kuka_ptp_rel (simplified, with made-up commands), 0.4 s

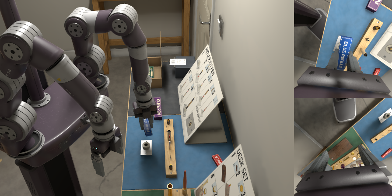R joints -19 6 18 122 0 34 19, 337 -94 299, 0 0 -100, 0 100 0, 94. L joints 18 -2 72 107 6 3 -72, 261 251 128, 1 0 -100, 74 67 1, 29. Torso joints 897. Base. Camera 852 -635 1153, -42 65 -63, 86 51 -6

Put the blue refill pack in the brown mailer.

R: PTP_REL {A1 0.01, A2 0.06, A3 0.04, A4 -0.01, A5 0.00, A6 -0.08, A7 -0.01}
L: PTP_REL {A1 25.96, A2 1.24, A3 -2.16, A4 -0.24, A5 -1.34, A6 1.49, A7 -27.21}
L: GRIP(24.9)
